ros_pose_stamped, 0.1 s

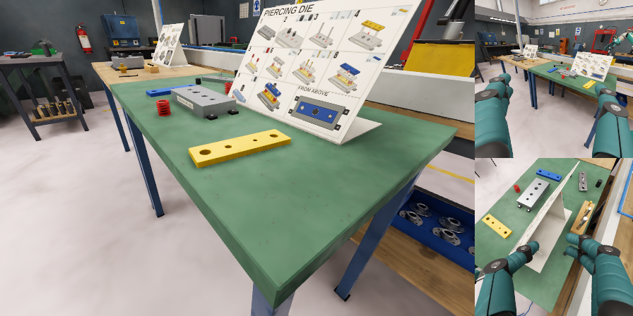R 323 -696 1174, 64 18 -74, 34 -94 6, 41, tips 0 -32 145, 12 26 146, -12 26 146. L 474 402 1201, 45 -89 -7, -89 -45 -1, 126, tips 0 75 145, 12 -74 147, -12 -74 147. Base. Head -46 32. Camera 170 -64 1041, 59 -61 -52, -72 -70 0
right_pose: {position: {x: 0.3226, y: -0.6959, z: 1.1744}, orientation: {x: -0.918, y: -0.170, z: -0.357, w: 0.035}}
right_gripper: {position: 0.0409}
right_thumb: {thumb_x: 0.0000, thumb_y: -0.0318, thumb_z: 0.1451}
right_index: {index_x: 0.0115, index_y: 0.0262, index_z: 0.1462}
right_middle: {middle_x: -0.0115, middle_y: 0.0262, middle_z: 0.1462}
left_pose: {position: {x: 0.4740, y: 0.4019, z: 1.2006}, orientation: {x: 0.621, y: -0.385, z: 0.583, w: 0.354}}
left_gripper: {position: 0.1261}
left_thumb: {thumb_x: 0.0000, thumb_y: 0.0751, thumb_z: 0.1454}
left_index: {index_x: 0.0115, index_y: -0.0741, index_z: 0.1465}
left_middle: {middle_x: -0.0115, middle_y: -0.0741, middle_z: 0.1465}
base: {forward: 0.0000, left: 0.0000, turn_left: 0.000}
head: {pan: -0.798, tilt: 0.551}

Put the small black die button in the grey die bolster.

right_pose: {position: {x: 0.3292, y: -0.7276, z: 1.1205}, orientation: {x: -0.950, y: -0.098, z: -0.297, w: 0.010}}
right_gripper: {position: 0.0386}
right_thumb: {thumb_x: 0.0000, thumb_y: -0.0299, thumb_z: 0.1451}
right_index: {index_x: 0.0115, index_y: 0.0282, index_z: 0.1462}
right_middle: {middle_x: -0.0115, middle_y: 0.0282, middle_z: 0.1462}
left_pose: {position: {x: 0.4741, y: 0.4018, z: 1.2000}, orientation: {x: 0.622, y: -0.385, z: 0.583, w: 0.354}}
base: {forward: 0.0000, left: 0.0002, turn_left: 0.000}
head: {pan: -0.797, tilt: 0.550}
